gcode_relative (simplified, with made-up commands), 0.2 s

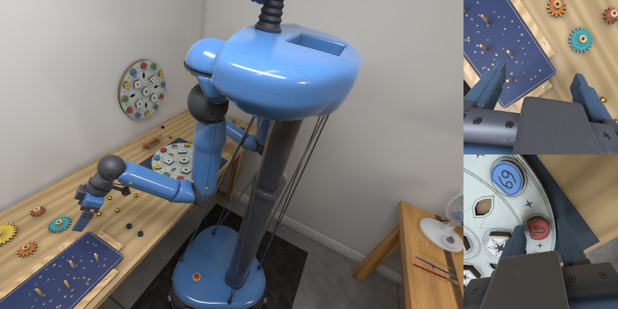R 299 -223 44, 0 0 -100, -52 -86 0, 46. L 356 487 187, 36 38 -85, 72 -70 0, 94. Base. Camera -219 734 880, 29 -74 -61, -87 -46 15

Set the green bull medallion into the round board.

T1 G91 G1 X3.1 Y-19.6 Z8.4 A0.0 B-0.1 C-5.2 S46.4
